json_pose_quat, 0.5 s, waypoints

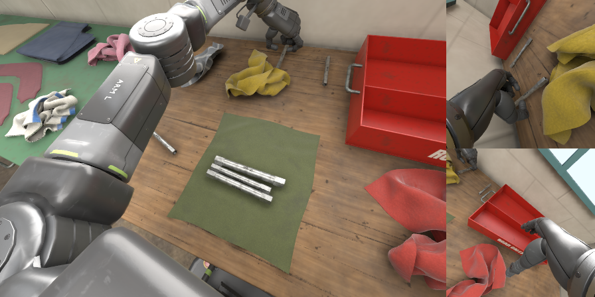R 459 -222 1003, 0 0 -100, 99 10 0, 96, tips 15 -12 123, 21 106 124, 4 106 125, -13 107 122, -28 104 102. L 753 192 822, 27 4 -96, -12 99 0, 14, tips 17 -26 106, 17 -67 108, 7 -44 74, -10 -40 66, -21 -39 60. Base. Head 30 47. Camera 180 39 1191, 40 34 -85, 48 -87 -12
{"right": {"position": [0.459, -0.222, 1.003], "rotation": [0.000, 0.670, 0.742, 0.002], "gripper": 0.096, "thumb": [0.015, -0.012, 0.123], "index": [0.021, 0.106, 0.124], "middle": [0.004, 0.106, 0.125], "ring": [-0.013, 0.107, 0.122], "little": [-0.028, 0.104, 0.102]}, "left": {"position": [0.753, 0.192, 0.822], "rotation": [0.139, -0.060, 0.988, 0.010], "gripper": 0.014, "thumb": [0.017, -0.026, 0.106], "index": [0.017, -0.067, 0.108], "middle": [0.007, -0.044, 0.074], "ring": [-0.010, -0.040, 0.066], "little": [-0.021, -0.039, 0.060]}, "base": [0.000, 0.000, 0.000], "head": [0.523, 0.820]}

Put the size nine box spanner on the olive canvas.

{"right": {"position": [0.459, -0.222, 1.004], "rotation": [0.001, 0.670, 0.742, 0.001]}, "left": {"position": [0.753, 0.191, 0.796], "rotation": [0.140, -0.060, 0.988, 0.010], "middle": [0.007, -0.044, 0.073], "little": [-0.021, -0.039, 0.059]}}
